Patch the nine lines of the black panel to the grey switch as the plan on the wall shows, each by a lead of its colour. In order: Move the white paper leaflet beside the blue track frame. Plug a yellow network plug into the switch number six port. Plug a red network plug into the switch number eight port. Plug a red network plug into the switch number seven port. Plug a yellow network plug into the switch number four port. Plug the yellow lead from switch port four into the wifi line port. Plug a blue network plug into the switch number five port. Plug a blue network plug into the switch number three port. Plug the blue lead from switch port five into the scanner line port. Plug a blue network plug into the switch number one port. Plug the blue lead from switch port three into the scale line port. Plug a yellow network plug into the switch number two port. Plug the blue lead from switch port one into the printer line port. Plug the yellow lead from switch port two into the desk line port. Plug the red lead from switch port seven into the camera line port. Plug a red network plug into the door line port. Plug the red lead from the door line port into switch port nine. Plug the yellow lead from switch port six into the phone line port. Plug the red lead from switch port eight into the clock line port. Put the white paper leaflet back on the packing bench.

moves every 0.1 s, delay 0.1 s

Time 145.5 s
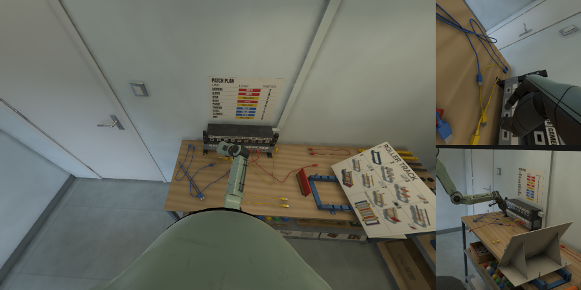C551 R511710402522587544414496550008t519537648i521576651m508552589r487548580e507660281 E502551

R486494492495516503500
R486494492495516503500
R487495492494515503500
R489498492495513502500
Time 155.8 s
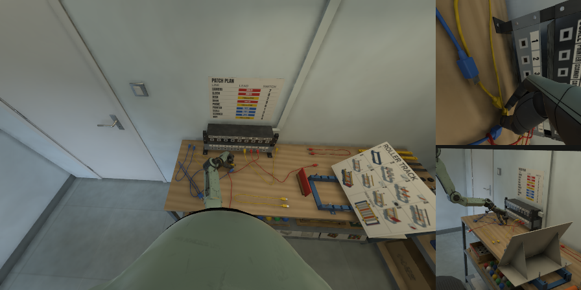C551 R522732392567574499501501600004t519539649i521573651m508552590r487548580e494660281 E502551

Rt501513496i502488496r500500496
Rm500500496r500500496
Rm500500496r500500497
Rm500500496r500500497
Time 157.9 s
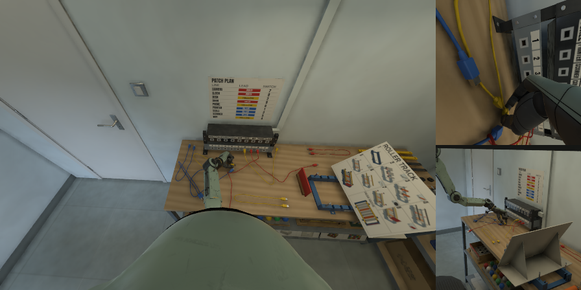C551 R522732393567574499502500600001t519542648i522570650m508554576r487551568e494660282 E502551

R500489500
R500478500
R500471499
R500472499
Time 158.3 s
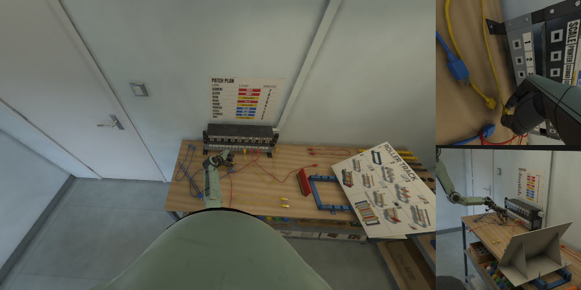C551 R522726392567574499502500600001t519542648i523570650m508554576r487551567e494661279 E502551

R500478500
R500489501t505529488
R500497501
hold
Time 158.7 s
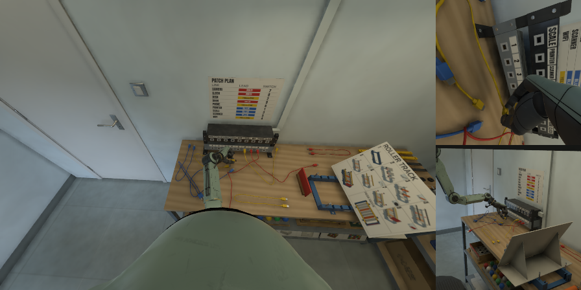C551 R522718392567574499502500600001t519542648i523570650m508554576r487551567e494662278 E502551

hold
hold
hold
hold
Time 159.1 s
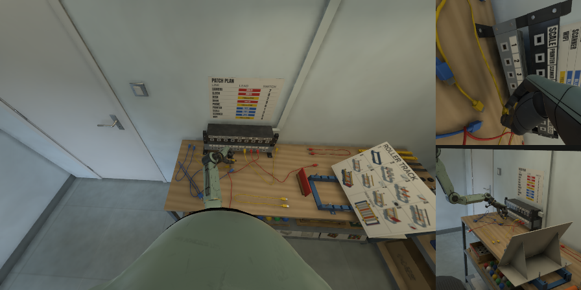C551 R522718392567574498502500600001t519542648i523570650m508554576r487551567e494662278 E502551

hold
hold
hold
Rt506529488
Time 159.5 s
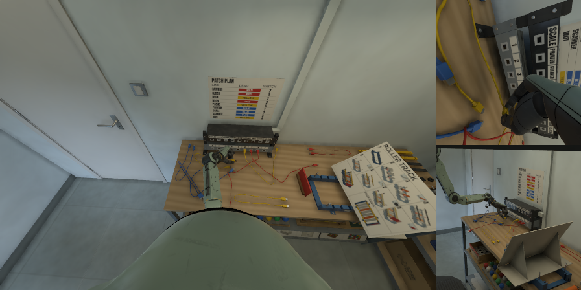C551 R522718392567574498502500600001t519542648i523570650m508554576r487551567e494661278 E502551

R501496500500499500500
R501490501500496500500
R501489502501492500500
R502491503502488500500
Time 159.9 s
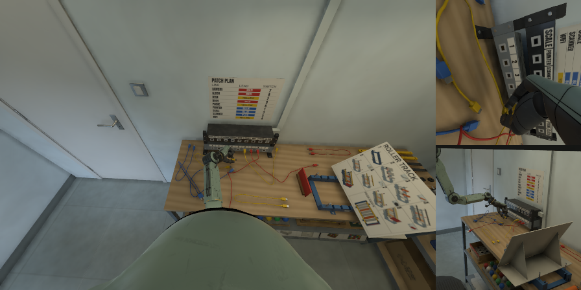C551 R523715393567574501497500600001t521542648i523570650m508554576r487551567e495662277 E502551

R503493503503485499500
R503494503503483498500
R501495504503482499500
R501495504503482499500
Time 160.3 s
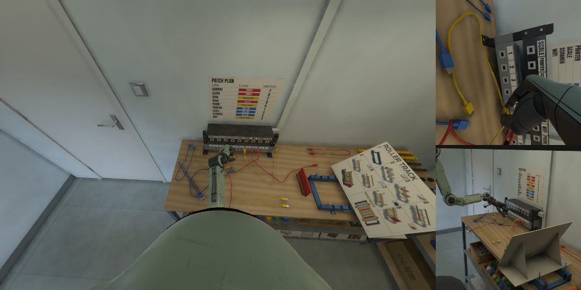C551 R523712395566573520474497596001t521542648i523570650m508554576r487551567e497664270 E502551

R502495504503482499500
R501496504502482500500
R501497504501483500500
R500498504501484500500
